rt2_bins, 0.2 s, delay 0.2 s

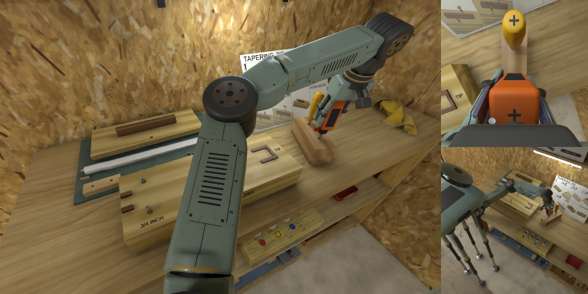R 559 -556 151, 24 -9 -97, -37 -93 0, 42. Base. Camera 233 -36 475, 68 -32 -66, -42 -91 0

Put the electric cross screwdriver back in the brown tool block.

0 128 128 128 128 128 128 115 128 128 128
